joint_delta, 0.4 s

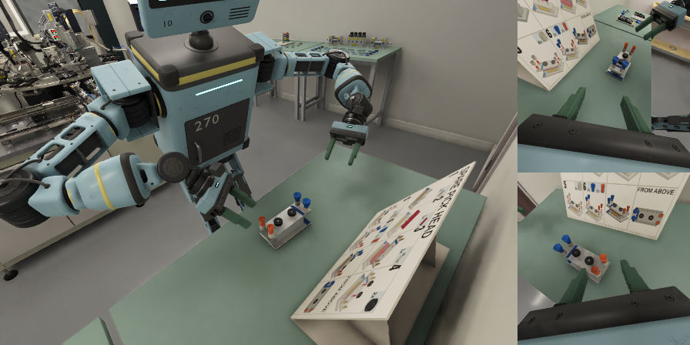R joints 85 65 -77 137 -135 50 41, 451 -159 983, 57 48 -66, 65 -76 0, 60. L joints 89 72 -85 114 -52 33 -62, 465 201 974, 26 -83 -50, -95 -30 0, 64. Torso joints 454. Base. Camera 815 -382 1424, -64 48 -60, 64 76 -9

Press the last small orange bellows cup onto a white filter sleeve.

R532593524509625461406500
